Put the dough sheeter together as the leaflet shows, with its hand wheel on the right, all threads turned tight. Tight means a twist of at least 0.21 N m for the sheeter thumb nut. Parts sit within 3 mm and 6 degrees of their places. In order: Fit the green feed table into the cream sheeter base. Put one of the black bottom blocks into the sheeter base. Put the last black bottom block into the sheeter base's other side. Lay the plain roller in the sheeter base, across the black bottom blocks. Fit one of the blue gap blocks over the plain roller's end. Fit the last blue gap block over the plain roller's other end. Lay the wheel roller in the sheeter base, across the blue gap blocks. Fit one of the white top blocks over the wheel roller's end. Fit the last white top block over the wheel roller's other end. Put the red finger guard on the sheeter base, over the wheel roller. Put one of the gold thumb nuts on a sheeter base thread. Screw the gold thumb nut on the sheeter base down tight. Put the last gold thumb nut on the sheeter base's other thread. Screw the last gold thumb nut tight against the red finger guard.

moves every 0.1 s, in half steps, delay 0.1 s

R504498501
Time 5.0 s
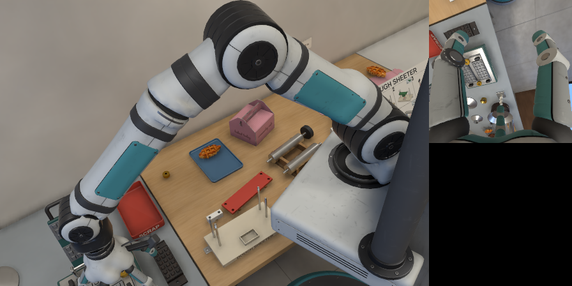C543 R425687343500600500436500423158t500410647i585472647m553573647r447573647l415472647e504564368

Ri502499499l498499499
Ri510497495l490497495
Ri519494489l481494489
Ri518494489l482494489
Ri516495489l484495489
Ri512496490l488496490
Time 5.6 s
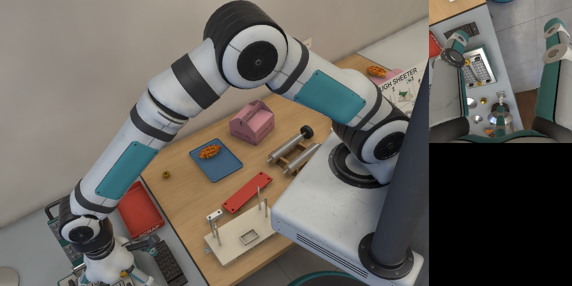C543 R425687343500600500436500423158t500410647i604466636m553573647r447573647l396466636e504564368

hold
Ri505499496l495499496
Rl498499498
R513500511500504500500t500504500i501500500m498497500r502497500
R532504530500510500500t500507500m496494500r504494500
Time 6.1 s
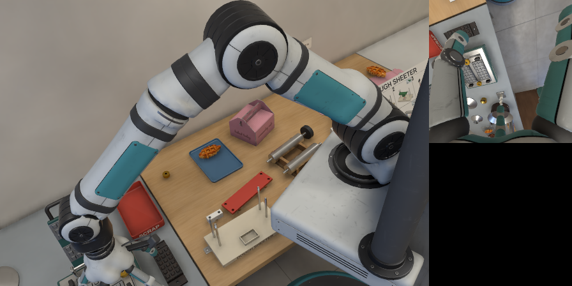C543 R425687344500600500436500423158t500411647i613464629m552572647r448572647l388463629e504564369

R546508545500526500500t500510500m494492500r506492500
R555510552499544502500t500511500m494491500r506491500
R556510552499556502500t500509500m494491500r506491500
R555510552500560500500t500507500m495493500r505493500
R551512549501562498500t500505500m498497500r502497500
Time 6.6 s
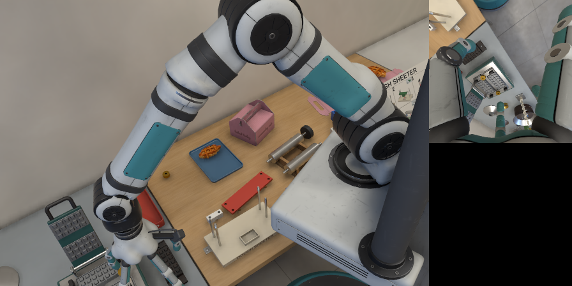C543 R439690357500600500411499455131t500426647i613464629m543559647r457559647l388463629e511557374

R551512549501562498500t500499500m499500500r501500500
R551514549500560500500t500503501i499500501m495494500r505494500l501501501
R551514549500560500500t500497500i500499500m499499500r501499500l499500500
R551516549500562500500t500501500
R549516550500562500500t500504500m499498500r501498500l500500501
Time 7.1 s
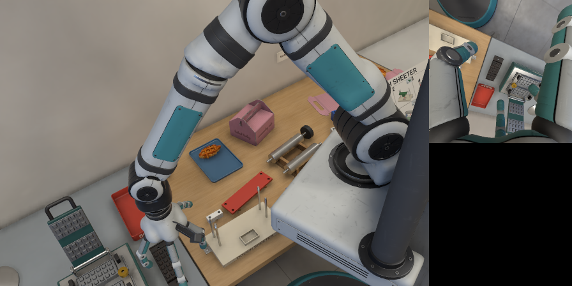C543 R452695370500600499401500512126t500427647i612463630m541556647r459556647l386463628e516553380

R549518550500560500500t500514500i498501502m493490500r507490500l505502504
R547520549500560500500t500500499i501500499m501500500r499500500l501500501
R547522549502562501500t500498499i501500499
R548522547503562499500t500494499
R548522547501560498500m502503499r498503499
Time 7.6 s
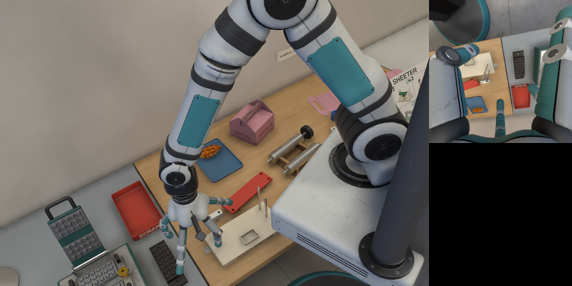C543 R464701383500600500423500564122t500430647i611464631m541556647r459556647l387463629e518551385

R547522549500560500500
R550522552500558500500
R552524553500556500500
R547522549500542500500
R539518540502522501500
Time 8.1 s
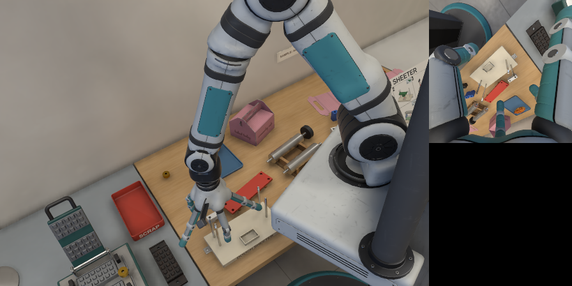C543 R476707397500600499464501593124t500430646i611464631m542557646r458557646l387463629e518551392

R527512526502510501500
R513504511
hold
hold
hold
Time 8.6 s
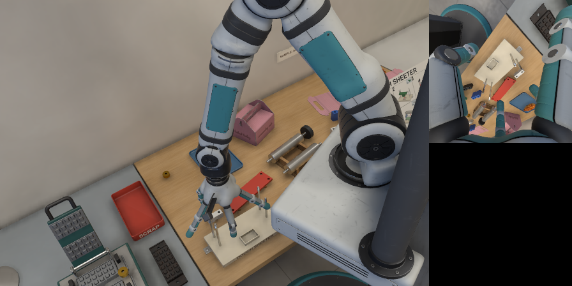C543 R480709400500600500469500595125t500430646i611464631m542557646r458557646l387463629e517552394

hold
R504498501
hold
R504498501
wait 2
B499500500
B493497499
B483491496
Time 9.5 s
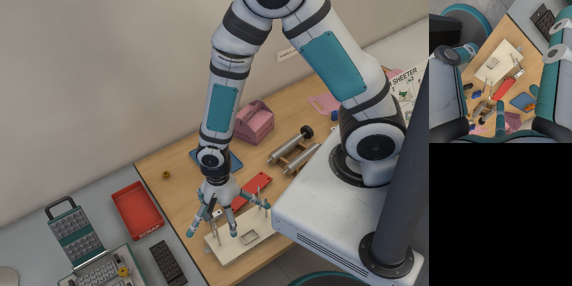C543 R480709400500600500468500595125t500430646i611464631m542557646r458557646l387463629e519551394

B472485494
B462480492
R506496500 B453475490
B447472488
B444471488
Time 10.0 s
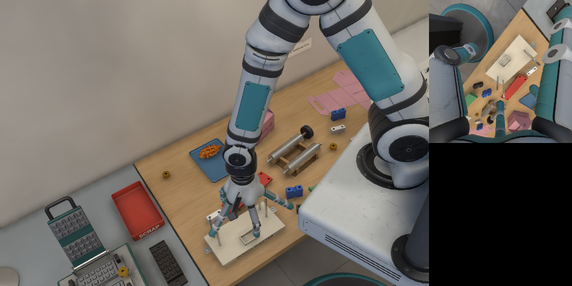C543 R502709398500600500471500596125t500430646i611464631m542557646r458557646l387463629e543551391

B443471488
B444472488
B447473488
B453476490
B461480492
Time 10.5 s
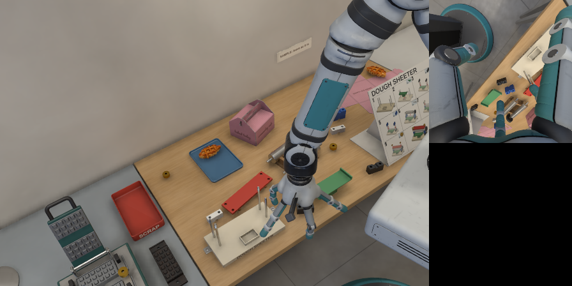C543 R536709394500600500476500597125t500430646i611464631m542557646r458557646l387463629e575551385

B471485494
B482490496
B493496498
hold
hold
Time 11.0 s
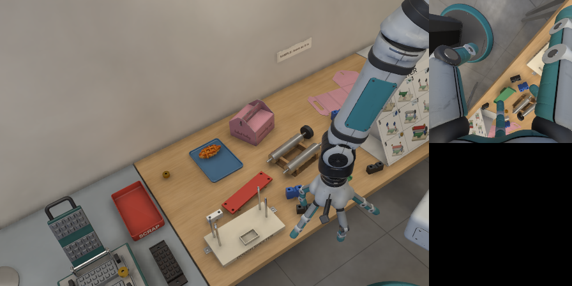C543 R548709392499600500477499597125t500430646i611464631m542557646r458557646l387463629e585551383

hold
hold
hold
R508512518t500506500m497497500r503497500
R513526540500496500500t500509500m495494500r505494500
